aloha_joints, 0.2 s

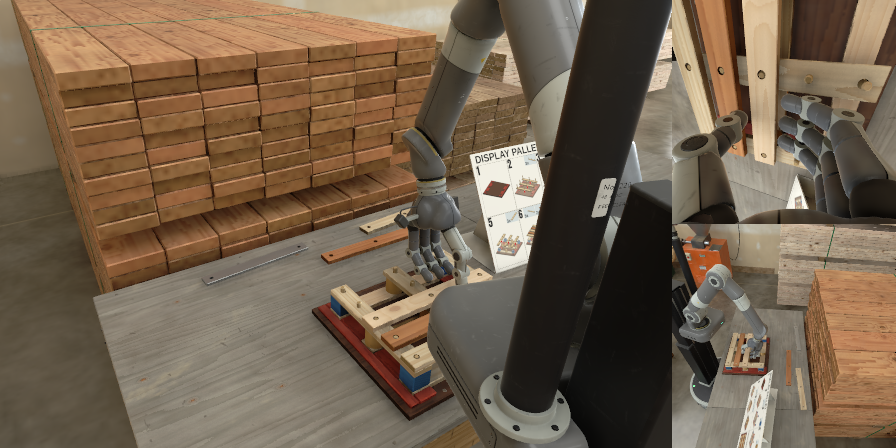R joints -4 32 0 120 -19 51 -23, 440 9 101, -27 -9 -96, 91 31 -28, 42, tips 0 -62 178, 30 5 172, 0 3 172, -30 3 173. Torso joints 855. Base. Camera -364 429 701, 85 -20 -48, -23 -97 0
[-0.070, 0.561, 0.006, 2.103, -0.340, 0.883, -0.395, 0.28, 0.000, -0.062, 0.178, 0.030, 0.005, 0.172, 0.000, 0.003, 0.172, -0.030, 0.003, 0.173, 0.855, 0.000, 0.000, 0.000]

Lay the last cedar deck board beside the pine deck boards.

[-0.083, 0.581, 0.015, 1.990, -0.358, 0.987, -0.421, 0.27, 0.000, -0.061, 0.177, 0.030, 0.004, 0.173, 0.000, 0.003, 0.173, -0.030, 0.004, 0.174, 0.855, 0.000, 0.000, 0.000]
